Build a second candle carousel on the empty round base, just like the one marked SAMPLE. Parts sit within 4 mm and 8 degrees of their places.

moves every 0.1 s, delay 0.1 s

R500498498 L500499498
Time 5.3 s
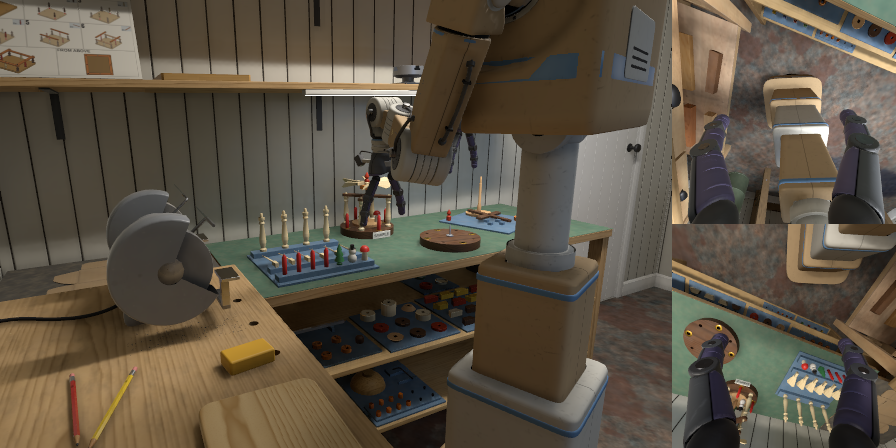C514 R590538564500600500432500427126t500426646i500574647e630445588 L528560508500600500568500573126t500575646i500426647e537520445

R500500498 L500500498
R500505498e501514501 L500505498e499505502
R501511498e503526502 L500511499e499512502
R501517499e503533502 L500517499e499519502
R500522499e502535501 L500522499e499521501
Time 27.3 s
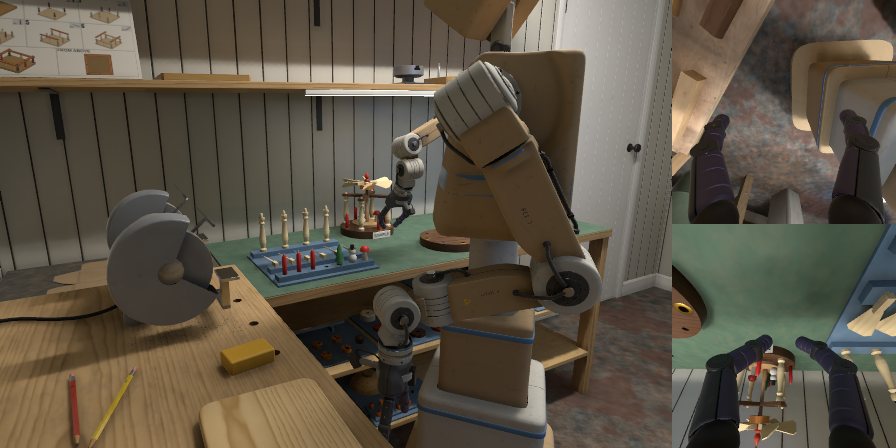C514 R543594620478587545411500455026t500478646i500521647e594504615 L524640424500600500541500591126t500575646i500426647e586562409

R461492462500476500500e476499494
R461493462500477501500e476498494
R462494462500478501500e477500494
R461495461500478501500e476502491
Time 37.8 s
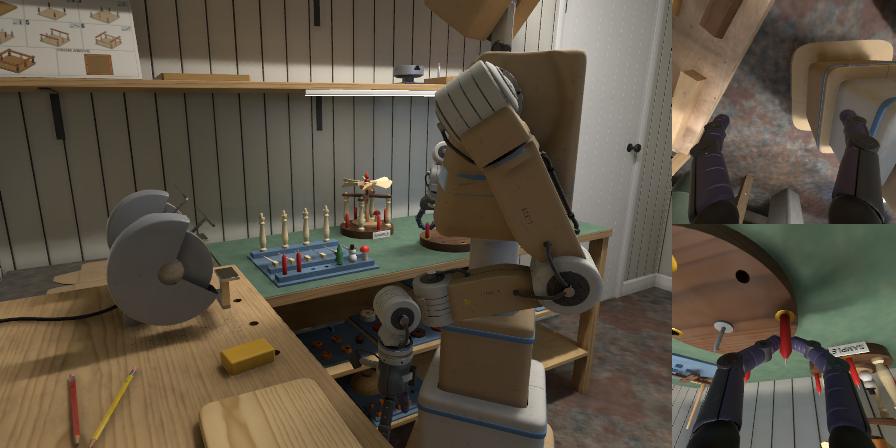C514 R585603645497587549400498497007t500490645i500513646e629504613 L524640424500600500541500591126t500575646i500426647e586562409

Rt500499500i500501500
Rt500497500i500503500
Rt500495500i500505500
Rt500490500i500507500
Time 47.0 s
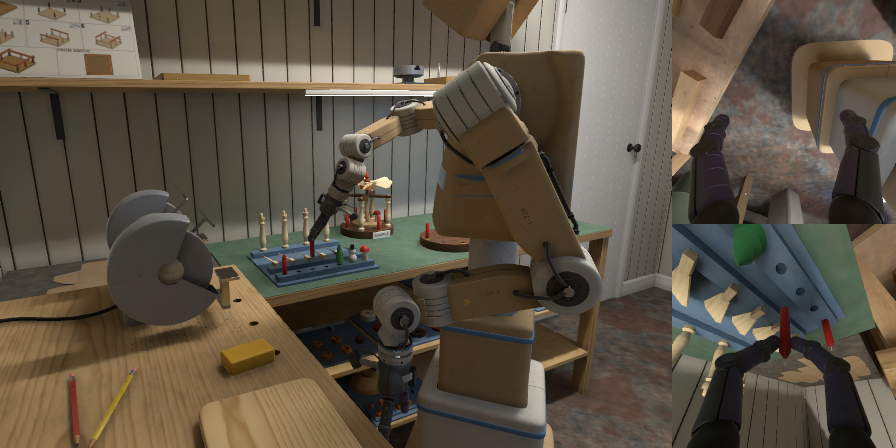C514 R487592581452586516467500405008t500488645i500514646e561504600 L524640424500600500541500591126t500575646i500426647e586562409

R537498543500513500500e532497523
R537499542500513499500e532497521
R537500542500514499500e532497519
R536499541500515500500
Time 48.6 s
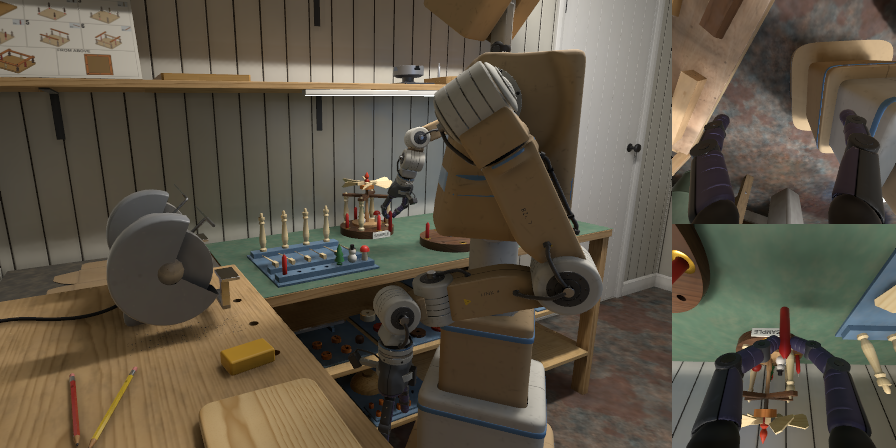C514 R556590643480587546407498463008t500488645i500514646e619501615 L524640424500600500541500591126t500575646i500426647e586562409

R552492520500515500500
R552492517501515500500
R553492515500516500500
R552494513500515499500
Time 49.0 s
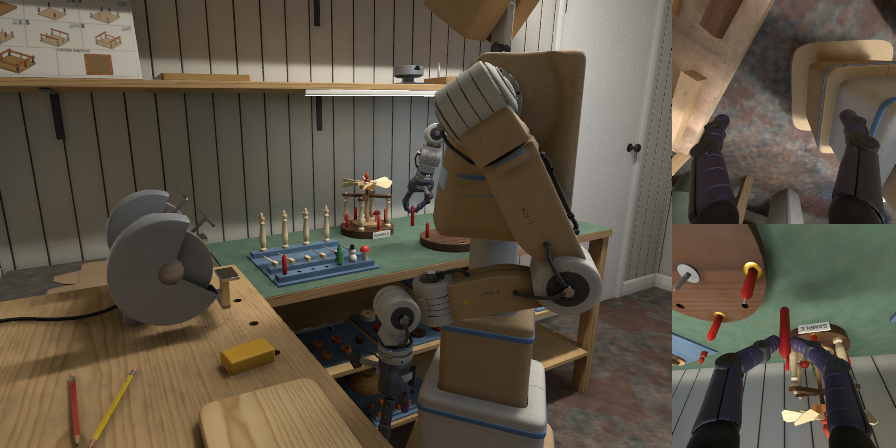C514 R577587651490587549401498484008t500488645i500514646e634501611 L524640424500600500541500591126t500575646i500426647e586562409

R554496513500514500500
R554499511501513500500e532503482
R556501509501514500500e531504481
R555506506501513500500e528503481
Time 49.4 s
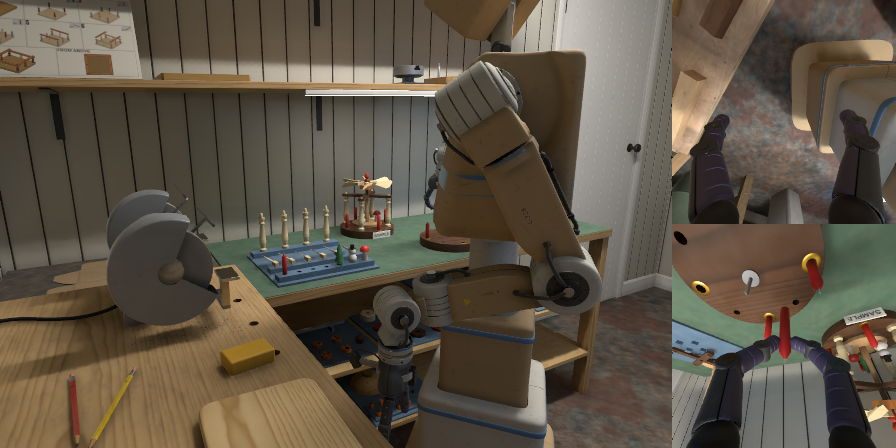C514 R600587657500587550400498504008t500488645i500514646e648502604 L524640424500600500541500591126t500575646i500426647e586562409

R553510504500511499500e524501483
R549514501500510499500e521503484
R544516498500509500500e518503485
R534515496e514500488
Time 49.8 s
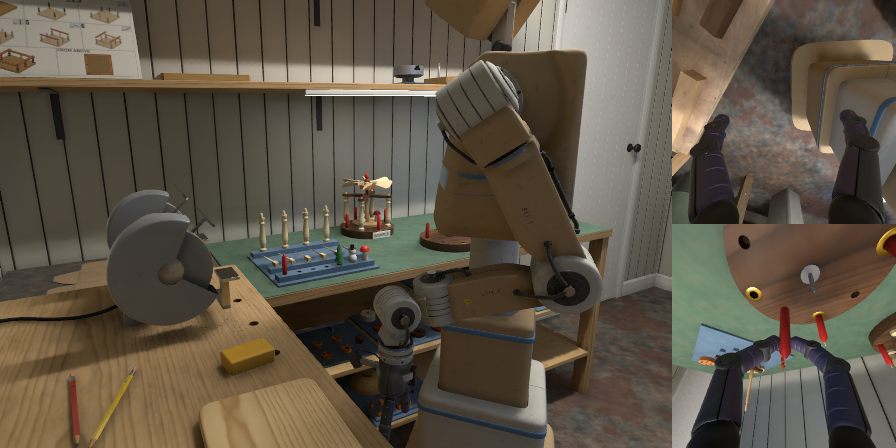C514 R621592658508587549402498520008t500488645i500514646e656503597 L525640424500600500541500591126t500575646i500426647e586562410

R522510495e511499491
R511505496
hold
hold
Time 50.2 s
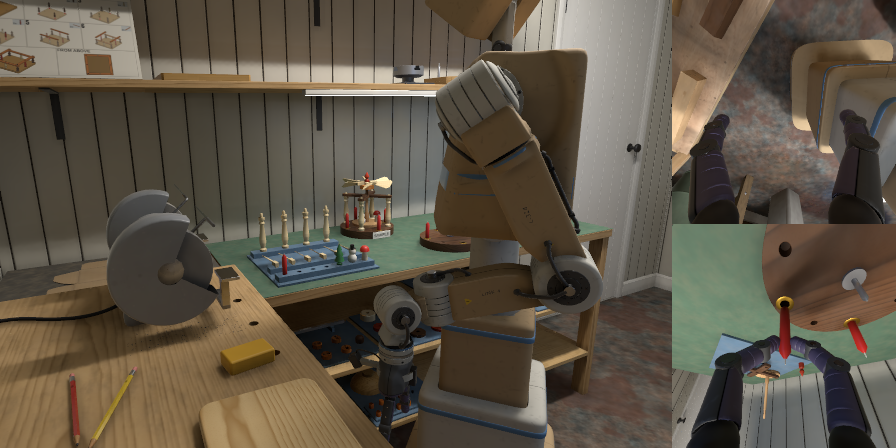C514 R630596657509587549402498522008t500488645i500514646e659503595 L525640424500600500541500591126t500575646i500426647e586562410

hold
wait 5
R498498499
hold
hold
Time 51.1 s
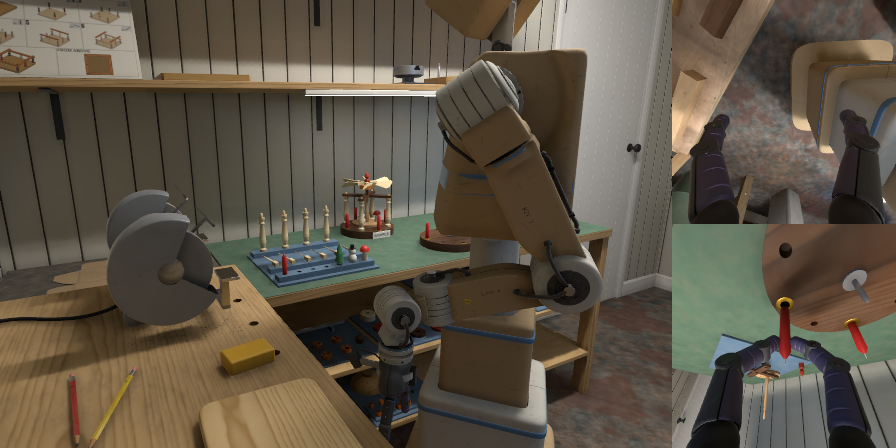C514 R629596657509587549402498522008t500488645i500514646e659503595 L525640424500600500541500591126t500575646i500426647e586562410

hold
hold
Rt500508497i500485494
hold
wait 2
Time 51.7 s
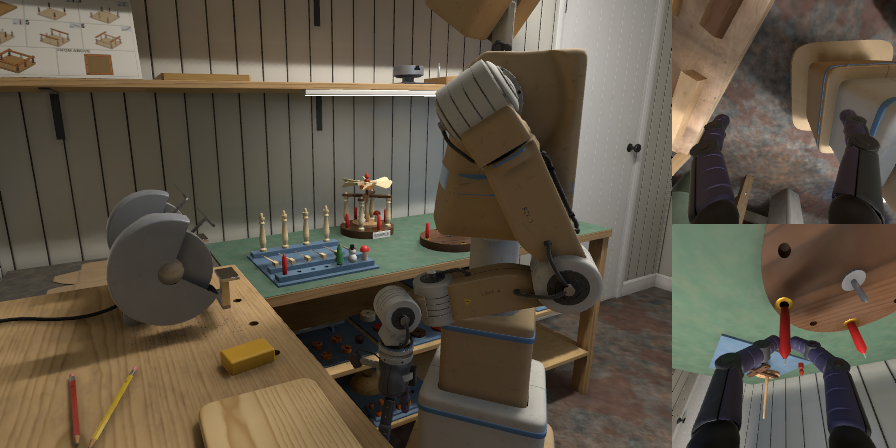C514 R629596657509587549402498522008t500488646i500513646e659503595 L525640424500600500541500591126t500575646i500426647e586562410

R500501499t500515494i500477489
R501504499t500521489i500468481
R500503500500500501500t500522489i500468481
R500502499i500467481
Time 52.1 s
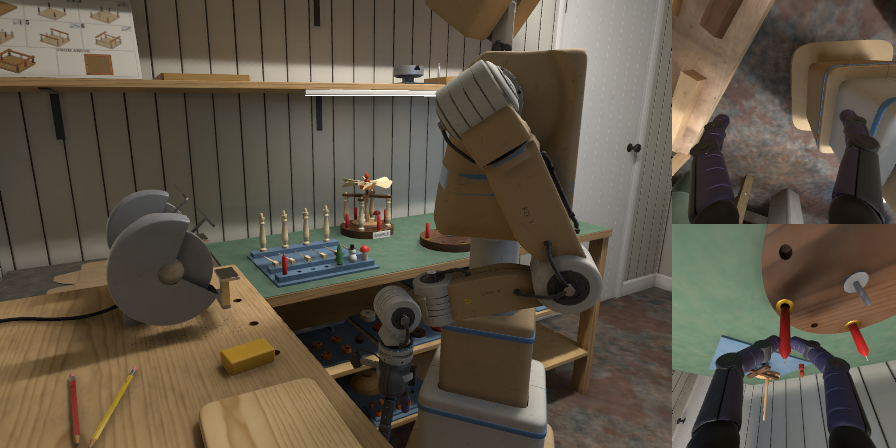C514 R629598657509587549402498522007t500489645i500513646e658503595 L525640424500600500541500591126t500575646i500426647e586562410

R500502499
R500502499
R499502499
R499502499
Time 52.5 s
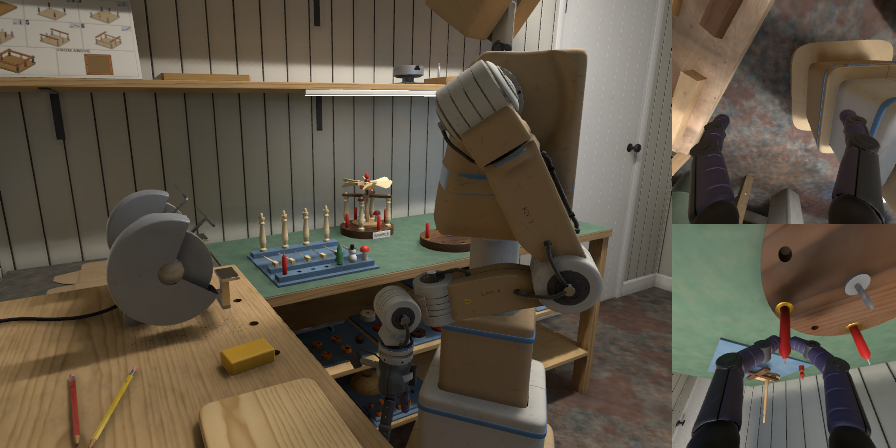C514 R629599657509587549403498522007t500489645i500513646e658503595 L525640424500600500541500591126t500575646i500426647e586562410

hold
hold
R500499499
hold
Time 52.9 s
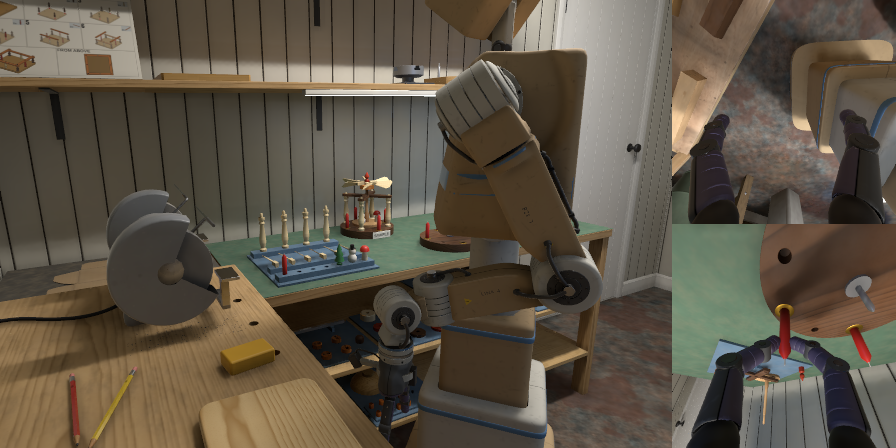C514 R629600657509587549403497522007t500489645i500513646e658503596 L525640424500600500541500591126t500575646i500426647e586562410

hold
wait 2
R500501499
R500504499
R500506499
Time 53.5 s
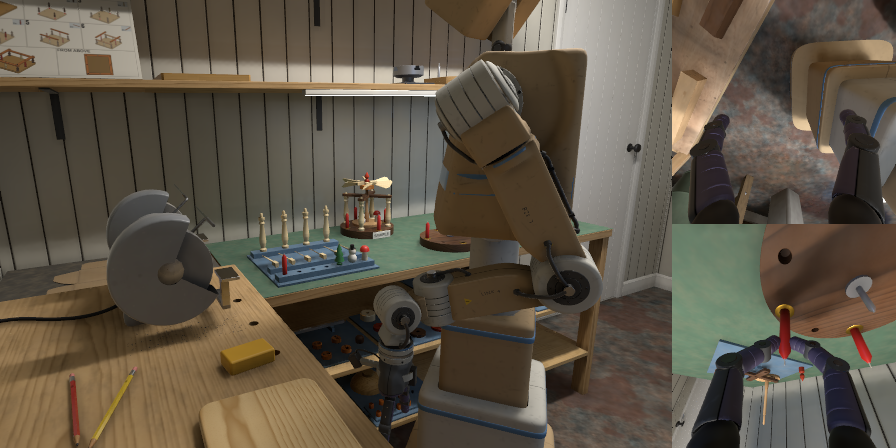C514 R629601657509587549403497522007t500489645i500513646e657504596 L525640424500600500541500591126t500575646i500426647e586562410

R499505499
hold
hold
hold
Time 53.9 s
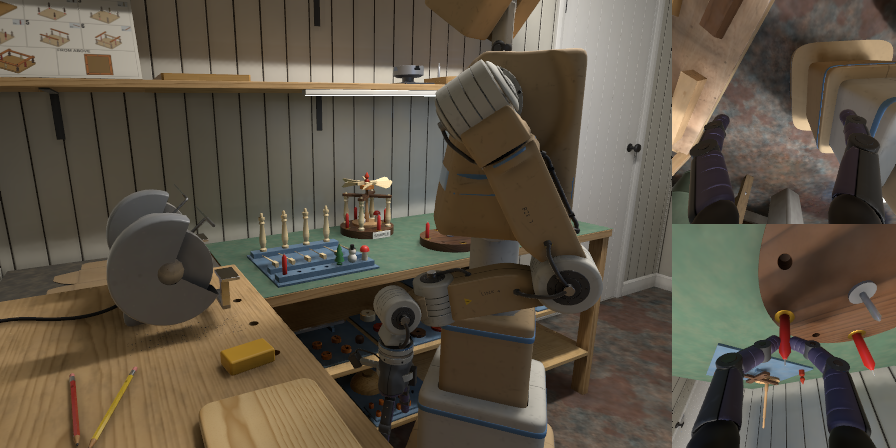C514 R629603657509587549403498522007t500489645i500513646e656504597 L524640424500600500541500591126t500575646i500426647e586562410

Rt500516492i500475487
R500499499t500506498i500491497
Rt500499500i500501500
Rt500497500i500503500
Rt500495500i500504500
Rt500491500i500507500
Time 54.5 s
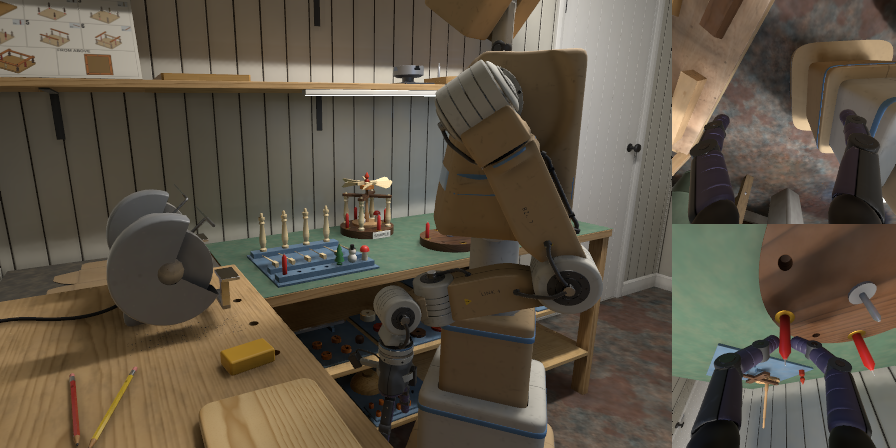C514 R629603657509587549403497522014t500486646i500516646e656504597 L525640424500600500541500591126t500575646i500426647e586562410

hold
Ri500503500
Rt500499500
R498494495
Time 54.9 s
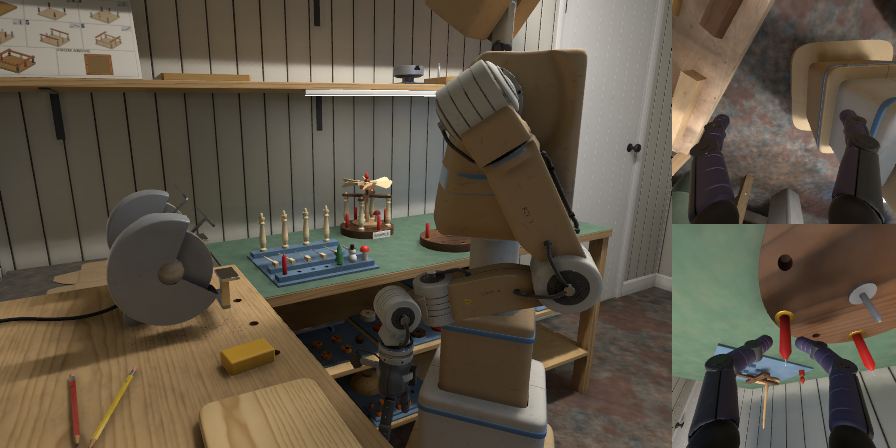C514 R629603657509587549402497522026t500478646i500521646e656504597 L525640424500600500541500591126t500575646i500426647e586562410

R494488490
R484482484501498500500
R474480481501495500500
R462482479500492499500e493499507
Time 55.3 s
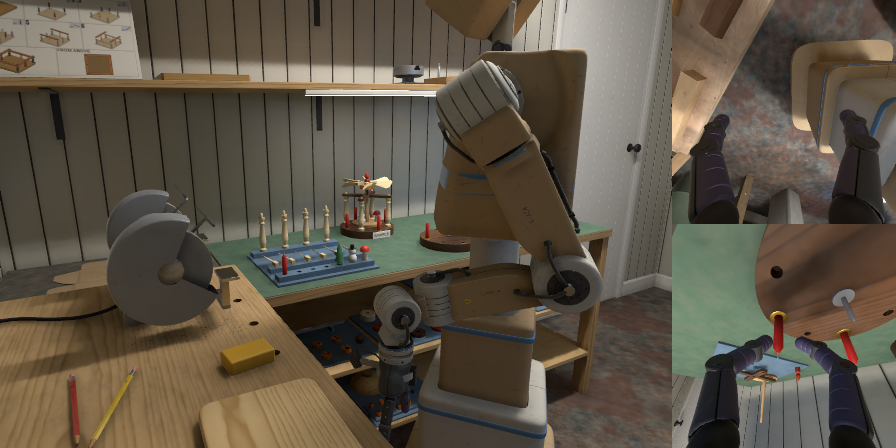C514 R623597651507586550402497519025t500479646i500521646e658503595 L525640424500600500541500591126t500575646i500426647e586562410

R453485480500490499500e485502514
R448488482500489500500
R447491483500489500500
R447493485499488500500
